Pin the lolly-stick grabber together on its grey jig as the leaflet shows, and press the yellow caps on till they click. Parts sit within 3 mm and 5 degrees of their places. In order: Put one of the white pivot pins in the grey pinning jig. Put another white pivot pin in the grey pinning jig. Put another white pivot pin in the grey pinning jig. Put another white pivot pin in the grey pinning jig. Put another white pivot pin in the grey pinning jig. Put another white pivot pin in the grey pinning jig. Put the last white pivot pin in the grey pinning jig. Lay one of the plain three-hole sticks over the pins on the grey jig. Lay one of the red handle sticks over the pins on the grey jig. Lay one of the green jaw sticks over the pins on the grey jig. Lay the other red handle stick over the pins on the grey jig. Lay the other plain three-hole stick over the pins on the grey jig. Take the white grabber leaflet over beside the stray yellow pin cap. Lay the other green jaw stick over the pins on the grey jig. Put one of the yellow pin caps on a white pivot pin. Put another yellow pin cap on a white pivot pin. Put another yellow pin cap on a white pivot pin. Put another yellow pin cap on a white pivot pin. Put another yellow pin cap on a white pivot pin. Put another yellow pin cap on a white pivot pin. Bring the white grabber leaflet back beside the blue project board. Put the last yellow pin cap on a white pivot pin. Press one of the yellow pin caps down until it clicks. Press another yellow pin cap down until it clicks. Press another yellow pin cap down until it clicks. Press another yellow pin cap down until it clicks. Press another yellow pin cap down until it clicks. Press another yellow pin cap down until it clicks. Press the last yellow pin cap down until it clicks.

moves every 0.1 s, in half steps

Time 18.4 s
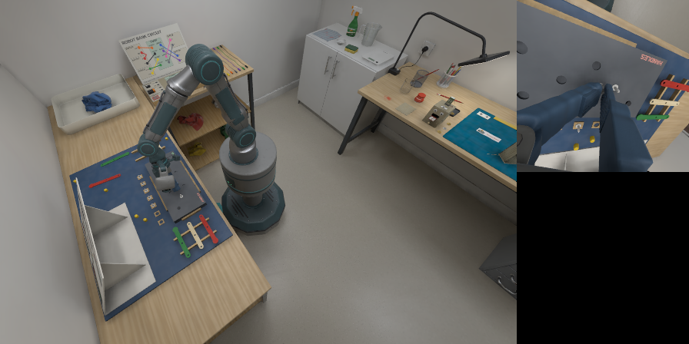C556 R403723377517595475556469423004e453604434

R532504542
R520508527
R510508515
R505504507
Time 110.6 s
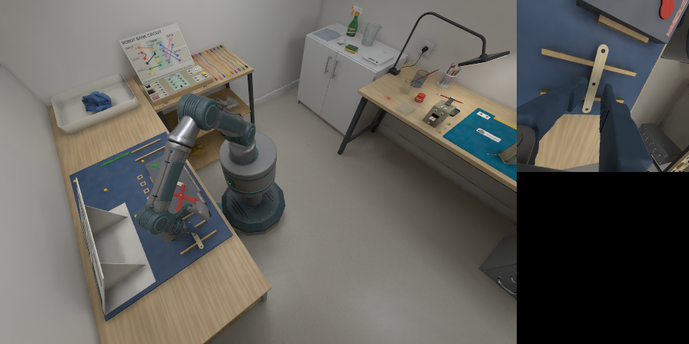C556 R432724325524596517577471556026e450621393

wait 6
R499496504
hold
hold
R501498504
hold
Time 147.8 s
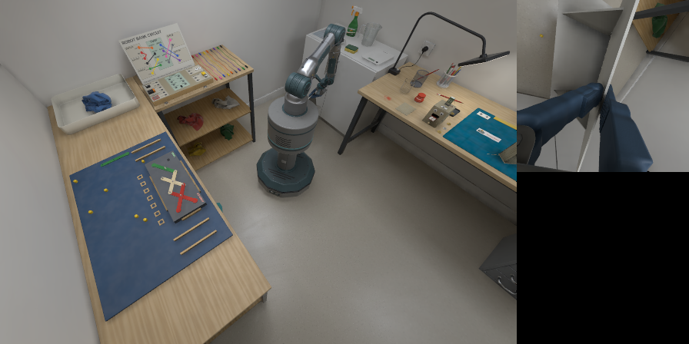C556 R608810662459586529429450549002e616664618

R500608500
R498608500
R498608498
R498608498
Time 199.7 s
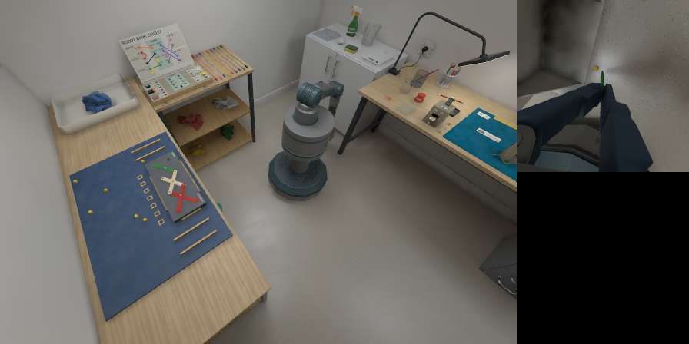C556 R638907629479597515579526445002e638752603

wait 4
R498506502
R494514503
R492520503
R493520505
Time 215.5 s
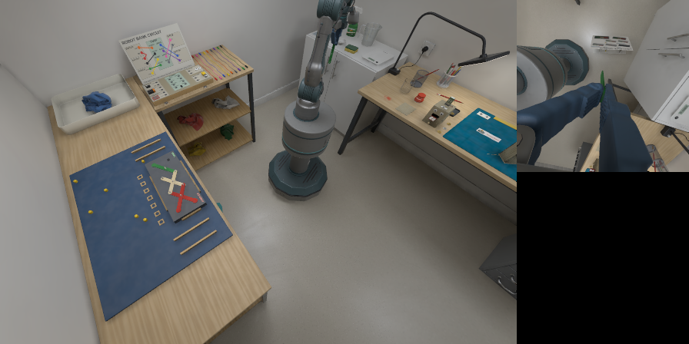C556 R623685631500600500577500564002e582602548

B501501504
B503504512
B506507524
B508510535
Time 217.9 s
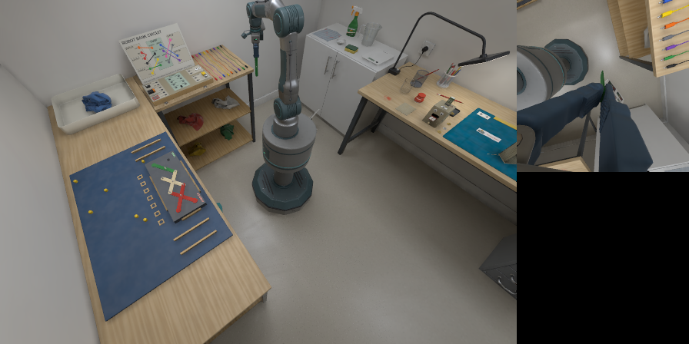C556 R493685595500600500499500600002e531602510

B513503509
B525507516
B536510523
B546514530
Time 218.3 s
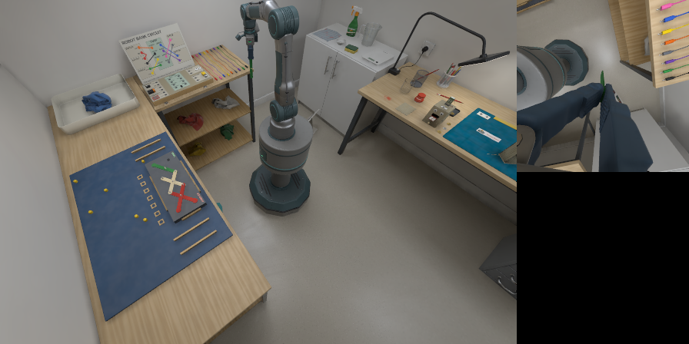C556 R482685588499600500495500600002e523602505

B554517536
B560519540
B565520542
B567521544
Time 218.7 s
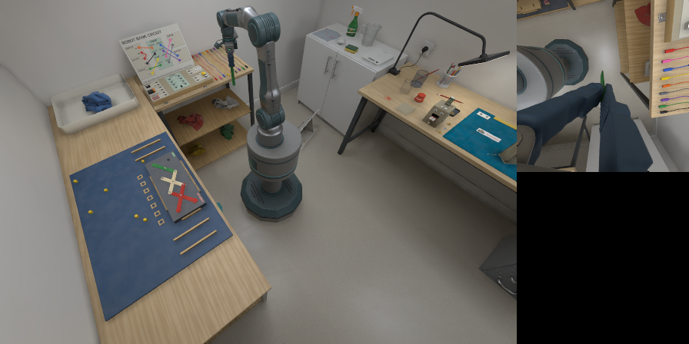C556 R452685566500600500484500599002e502602488

B567521544
B565521543
B561519540
B555517536
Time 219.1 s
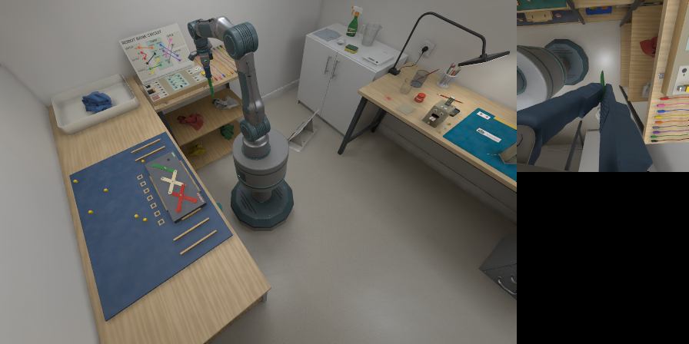C556 R421685538500600500472500596002e481602467

B547514531
B538511525
B526508517
B514505509
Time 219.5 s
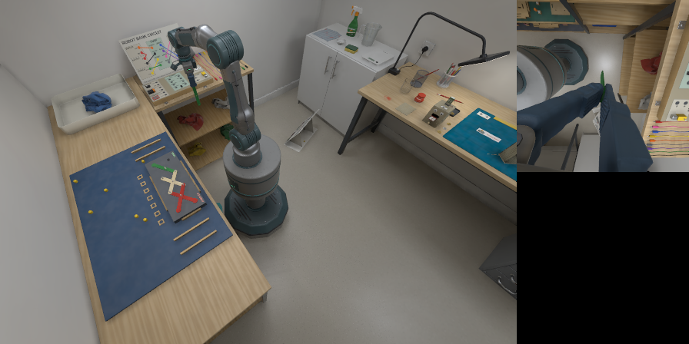C556 R405685521500600500465500594002e470602453

hold
hold
hold
hold
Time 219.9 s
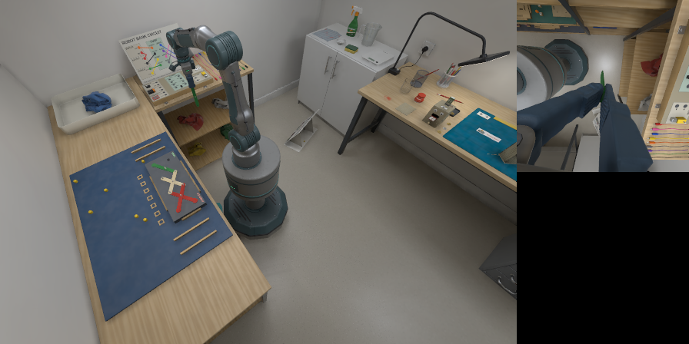C556 R404685519500600500464500593002e469602452

hold
hold
R500498500502494502500
R494500503502486502500
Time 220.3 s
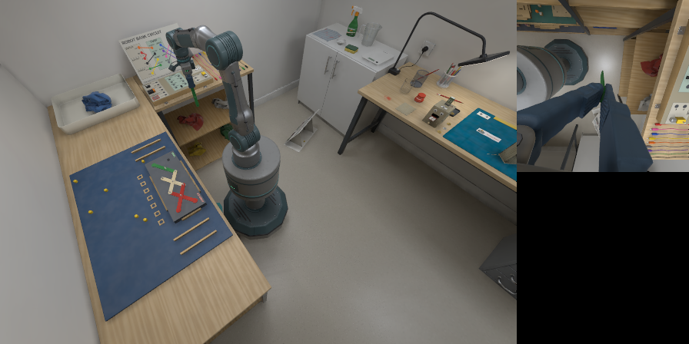C556 R404685518500600500464500593002e469602452

R489502506506472503500
R483506506509460505500
R477508505511446509500
R470510504512434510500
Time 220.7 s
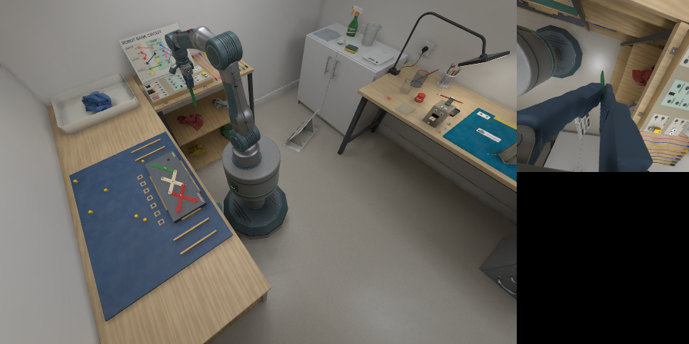C556 R400687520495600505440493579002e469602452

R467510499512428512500
R469512492512428516500
R469512484514430524500
R468514476513434533500
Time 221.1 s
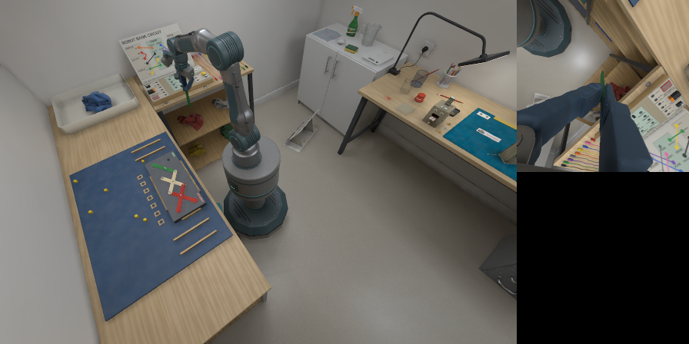C556 R392690519481598508410479539002e471602450

R465516465510440543500
R465518452507444550500
R470518442501446552500
R474518433497448553500
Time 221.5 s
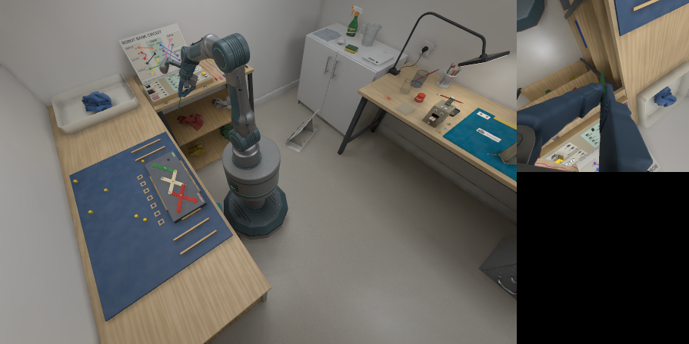C556 R385694510449586499414449499002e476601445

R477520424491448554500
R479520420485446555500
R479522420479446553500
R481526422475446552500
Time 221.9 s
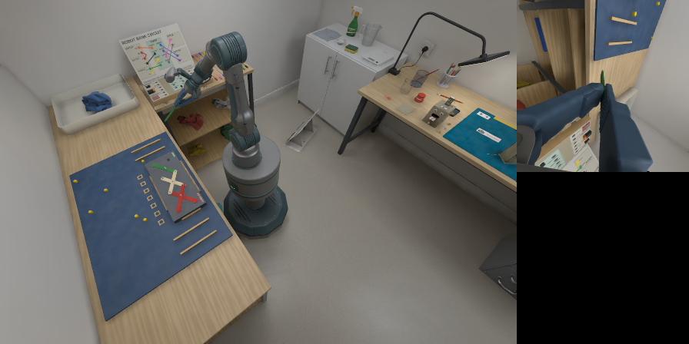C556 R380699494427561471443421477002e472602452

R481540420471456553500
R480552416469470551500
R481558422466478545500
R487558433469482541500
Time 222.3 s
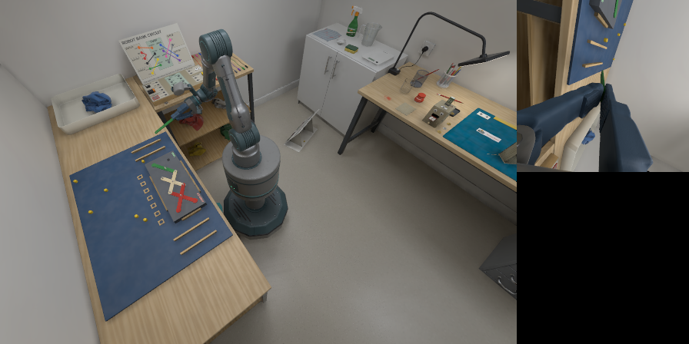C556 R376709478422526444479403484002e455610476

R491556451472484534500
R495554462476488528500
R496552472484492516500
R499550482493496507500
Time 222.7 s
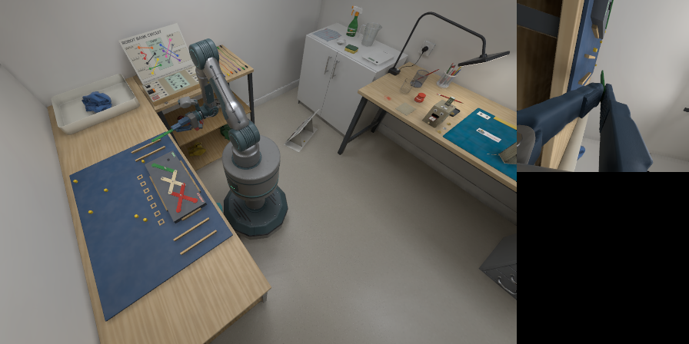C556 R373720471424501435500400500002e437628495

R501542490
R501536496
R502526498
R502516500
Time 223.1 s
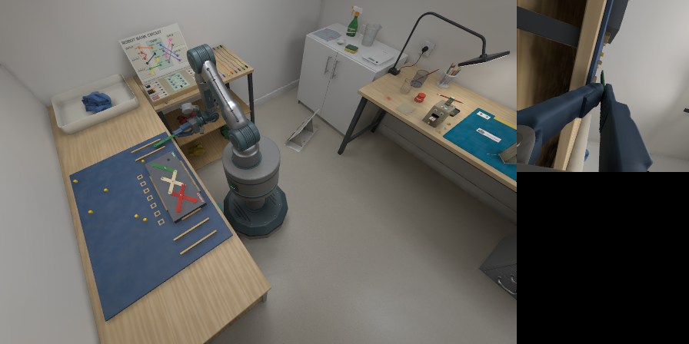C556 R373728469424500434500400500002e432635501

R502506500
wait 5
R502498500
hold
hold
R502504500
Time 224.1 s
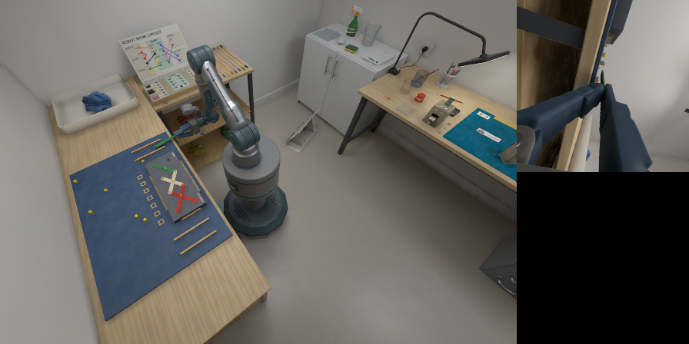C556 R373729469424500434500400500002e432636501

R502510500
R502514500
R502512498
R502508498
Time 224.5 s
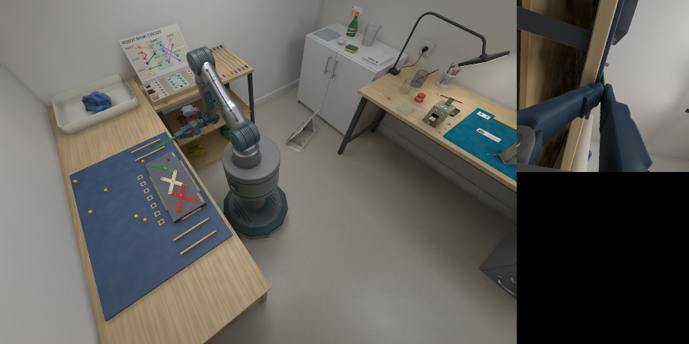C556 R373732469424500435500400500002e431639503

hold
R502500500
R502500500500500500518
hold
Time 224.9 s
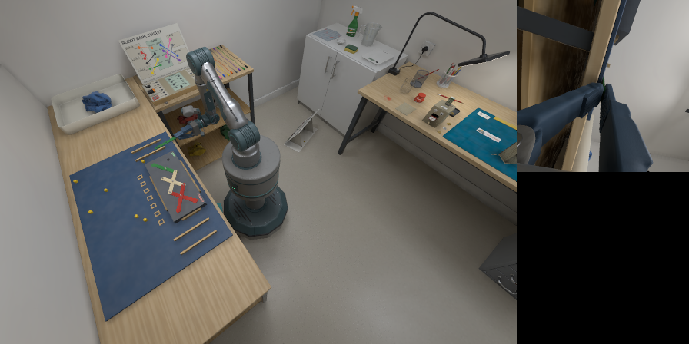C556 R373733469424500434500400500005e430639503

hold
hold
hold
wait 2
R506490501
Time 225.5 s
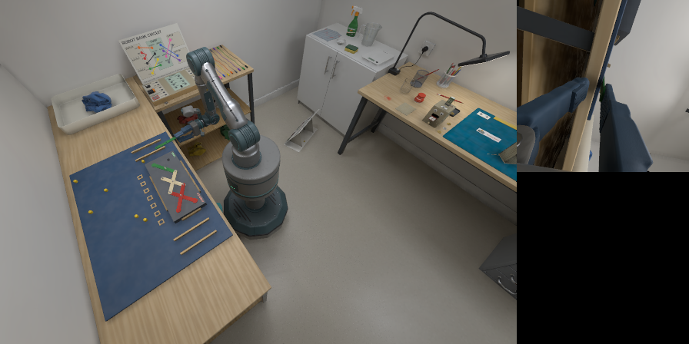C556 R373733469424500435500400500024e430639503

R511486507
R525488519
R536492529
R541490535
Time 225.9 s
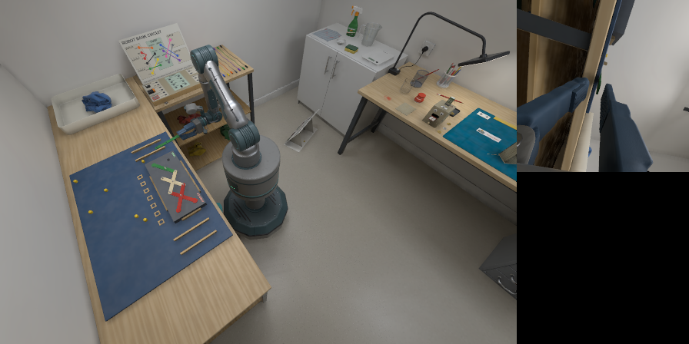C556 R378731474424500435500400500024e435638505

R537482531
R525470519
R513462508
R504466501
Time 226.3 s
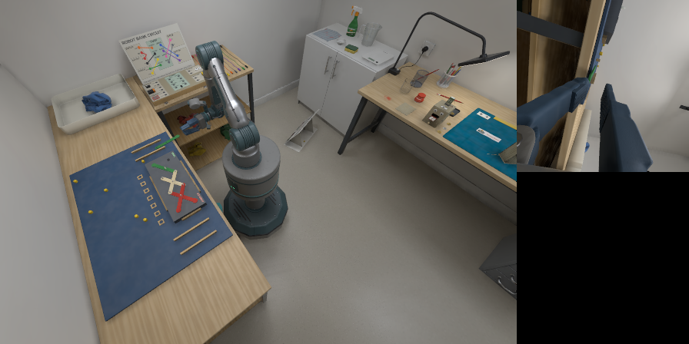C556 R383725477424500435500400500024e442633505

R502476500
hold
R502494500
hold
hold
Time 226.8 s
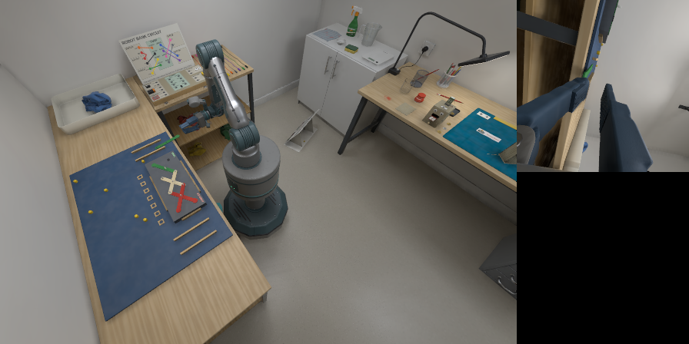C556 R383723478424500435500400500024e443631503

R497498494506494497476
R493498491514488496500
R484498484527478492500
R475500479539470490500
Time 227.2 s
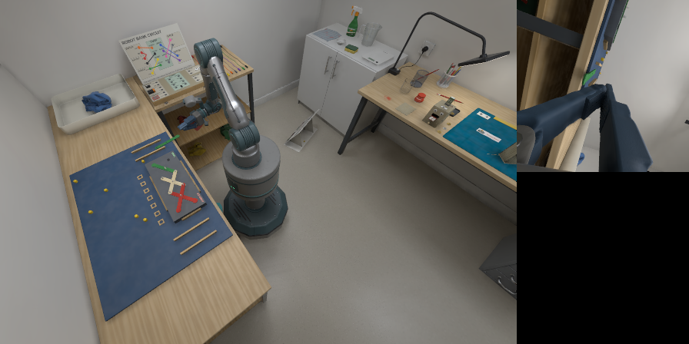C556 R380723475432512427497401487000e442628499

R468500474548464493500
R466500472552460495500
R466498474554462498500
R464498475555464504500
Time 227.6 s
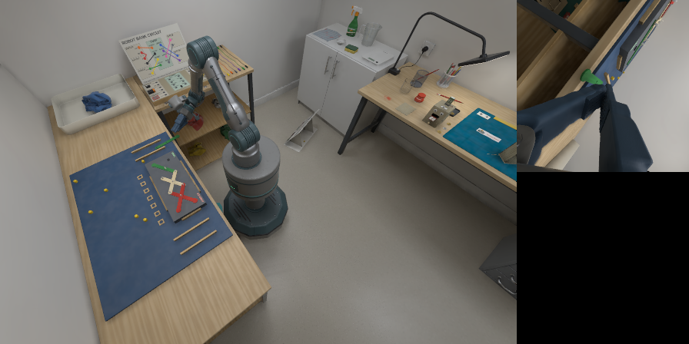C556 R373724470454542422502412452000e440620484

R464498477554466511500
R462498477552468513500
R463494479549472517500
R463494479548474524500
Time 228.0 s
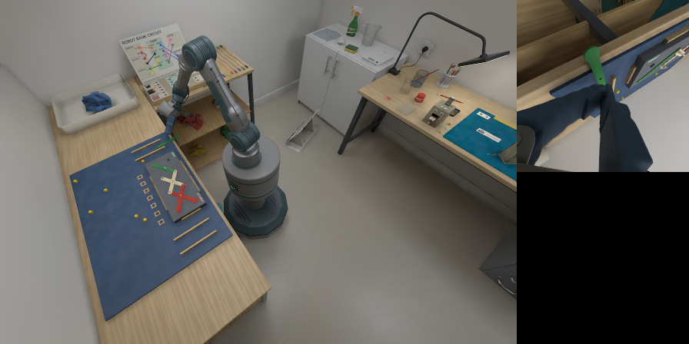C556 R365724466465565432524436427000e440614472

R465496483544476526500
R469496484538478527500
R474496487530482526500
R481496491524486525500
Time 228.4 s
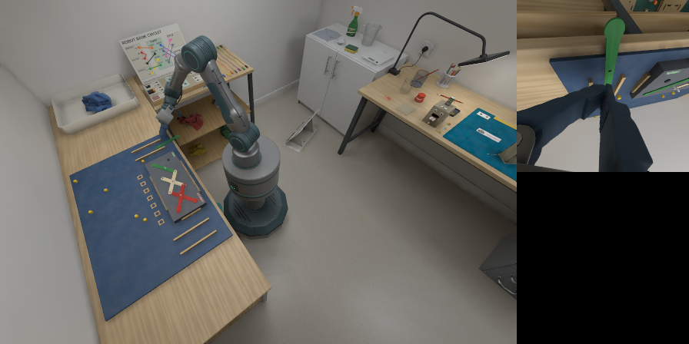C556 R359724463462574444543460419000e442611464

R482498490517490520500
R482500488510494513500
R484504490
R491506493
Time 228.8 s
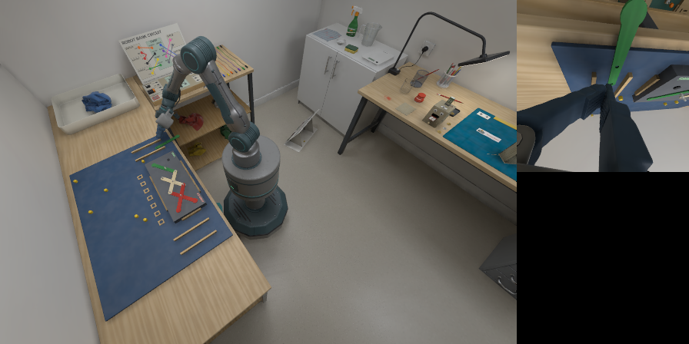C556 R354725461458574448550471419000e442610462

R498504498
hold
hold
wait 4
R511502494
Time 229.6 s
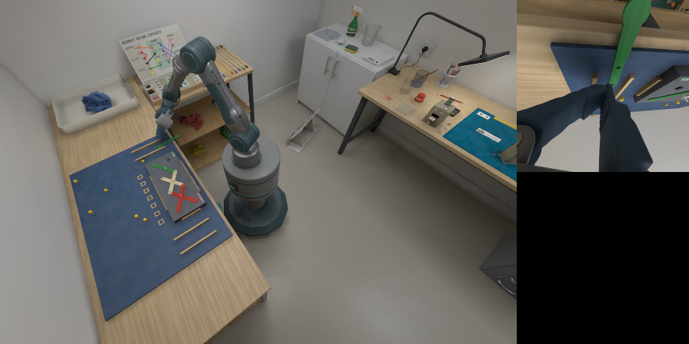C556 R354725461458574448550471418000e441611462

R521510491
R529514488
R529516490
R521518493
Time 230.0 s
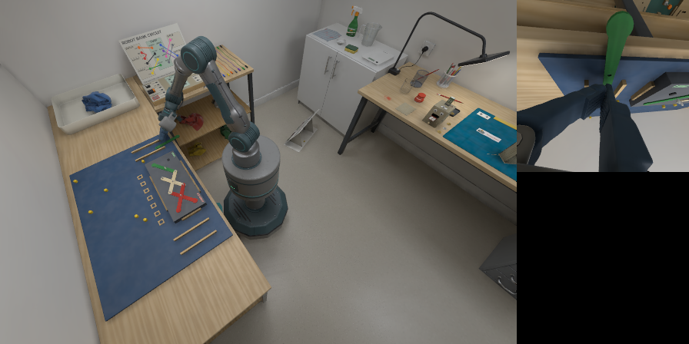C556 R359728458458574448550471418000e442610462

R512518496
R504514499
R502506500
R504502499
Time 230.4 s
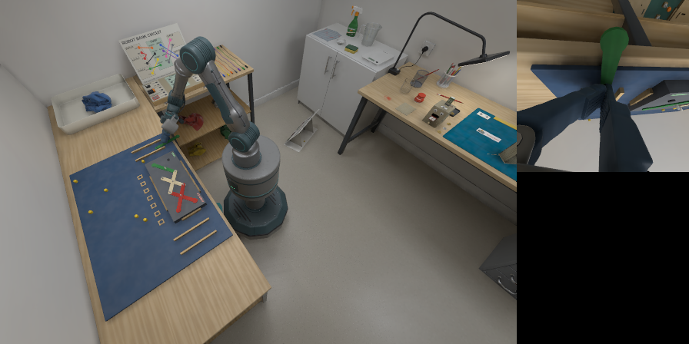C556 R360731458458574448550471418000e441611463

hold
hold
R502498502
R503498506
R504498514
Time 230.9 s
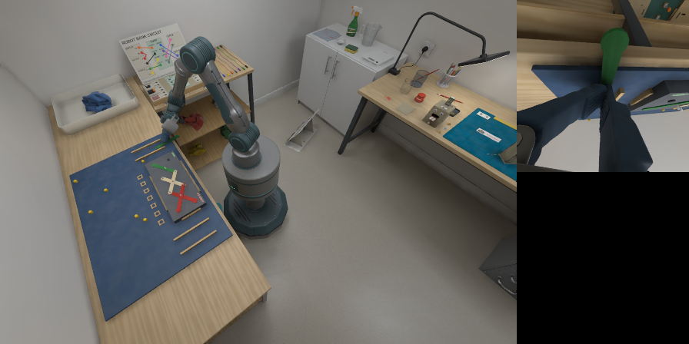C556 R360731458458574448550471418000e441611463

R504498518
R504498516
R503498508
R503498504
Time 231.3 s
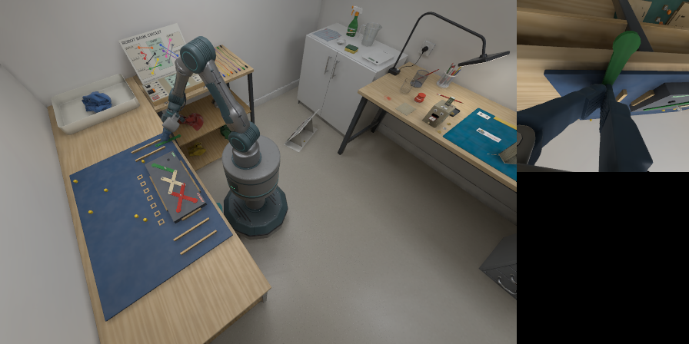C556 R360731461458574448550471419000e441611464

hold
hold
hold
hold
R504484499
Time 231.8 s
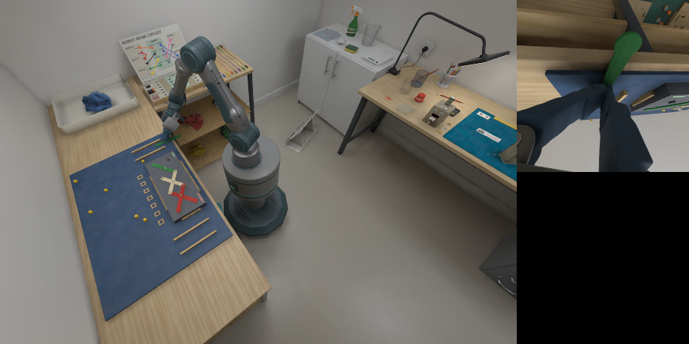C556 R360731462458574448550471418000e441612464

R506472501502498498526
R517470504508492487500
R529476508516486471500
R538484515524478456500
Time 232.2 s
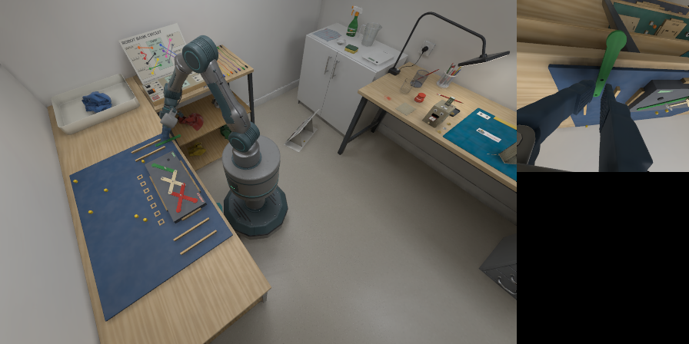C556 R364726463472582451552470420025e444610461

R545488518531474449500
R541494520533474449500
R537496517534476457500
R531500516528480466500
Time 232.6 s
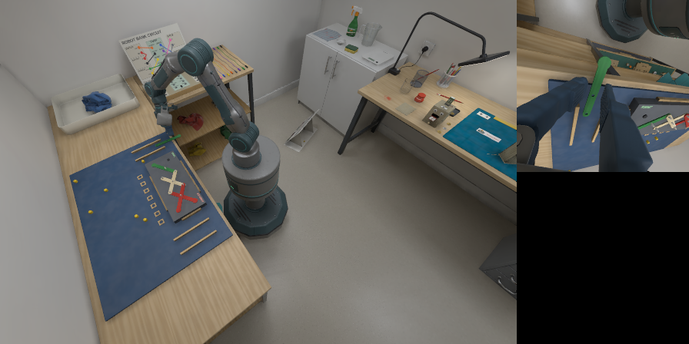C556 R372726467508595469556470422026e440610458

R524500511521484475500
R517504508512492486500
R513508504
R510506503
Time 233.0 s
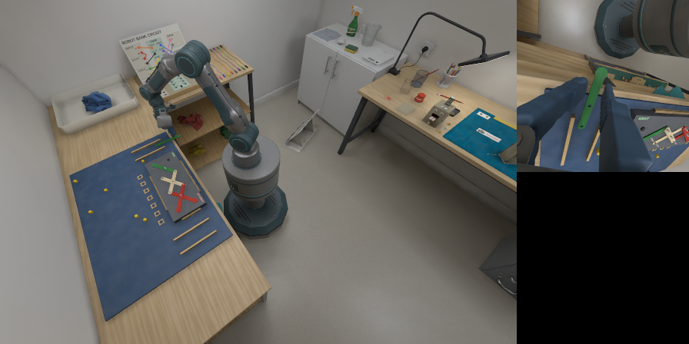C556 R375727468518596477557471423026e437612457

hold
hold
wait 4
R503506494500504500500
R503516490500510500500
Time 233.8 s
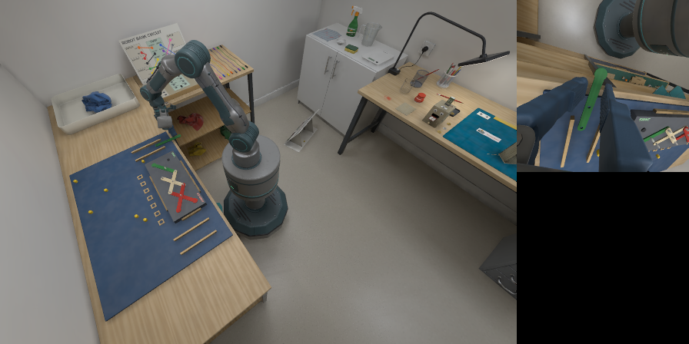C556 R375728467517596476556471422026e437612457

R502524488500510500500
R503526490500508500500
R503522494
R502518498
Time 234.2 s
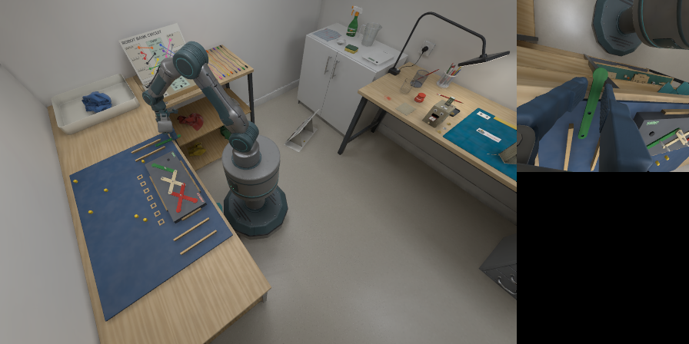C556 R375734466516596476552471419026e435613457

R502512500
R502506500
R504500499
hold
R504500499500500500486
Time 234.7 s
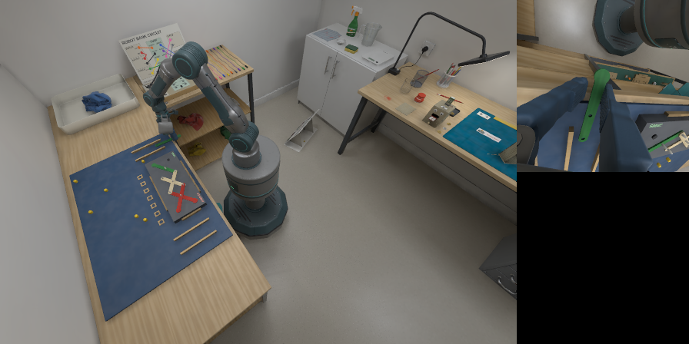C556 R375735466516596476552471419026e434613457

hold
hold
hold
hold
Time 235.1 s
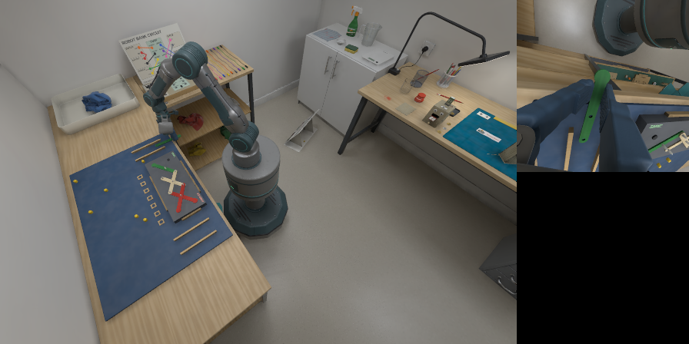C556 R375735466516596476552471419016e434613457

R502498500500500500494
hold
hold
R504486497
R503476492500498500500
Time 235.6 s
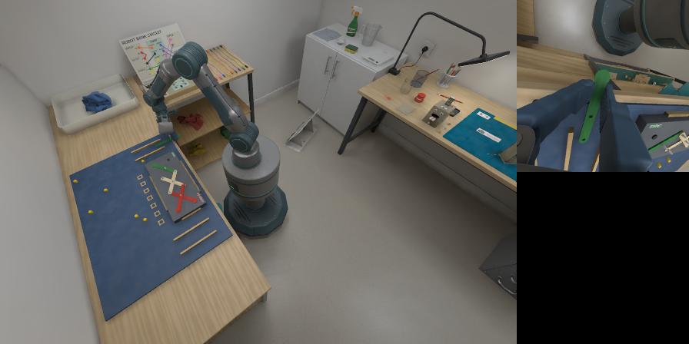C556 R375735466516596476552471419016e434613457

R507470475500488500500
R508470454500474500500
R512470430500456500500
R514470411500440500500
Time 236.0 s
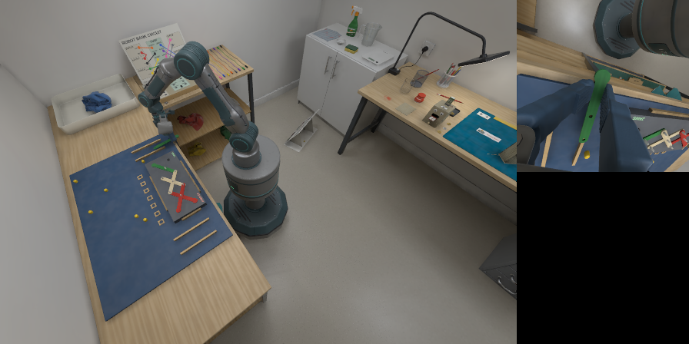C556 R376729457520596479565471430016e437611452

R517474403500434500500
R516474401498436498500
R515476403498438498500
R513476409498440500500
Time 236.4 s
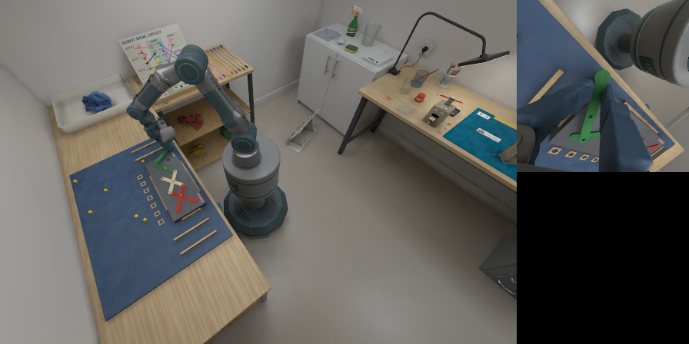C556 R378725440527596489587471461016e439609442

R511480422498446500500
R509486438498454500500
R508494454498466498500
R507498465500480500500
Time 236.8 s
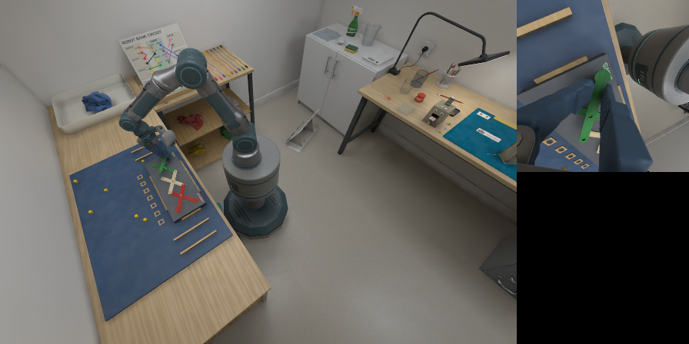C556 R380722424529596500596471498016e440609436

R505502477500492500500
R504504487
R503504494498500500500
hold
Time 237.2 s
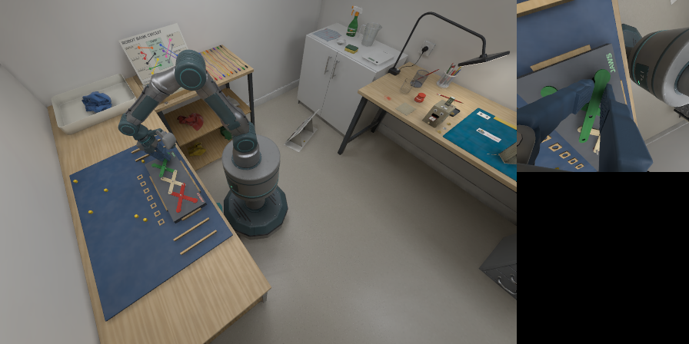C556 R380723421529596501596471501016e440609434

R502498500
hold
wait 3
R502502498
R501506496
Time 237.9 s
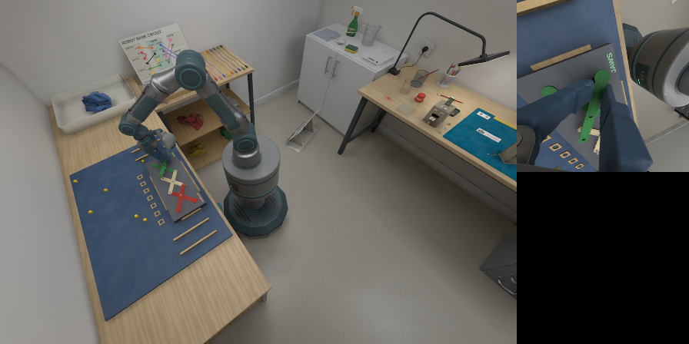C556 R380723420529596500596471501016e440609434

R501510496
R502510498
R502508500
R502506500
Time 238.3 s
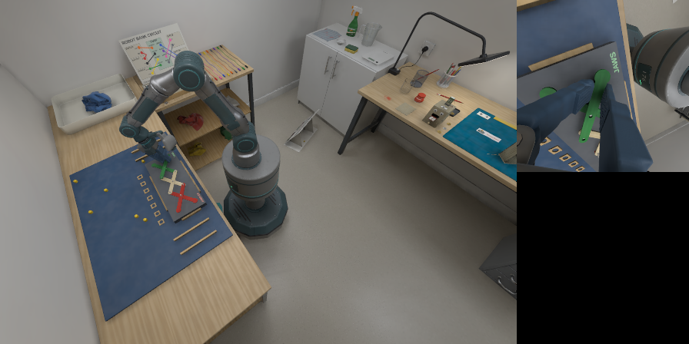C556 R380725420529596500596471501016e438610434

R502504500
R504502499
hold
R502498500
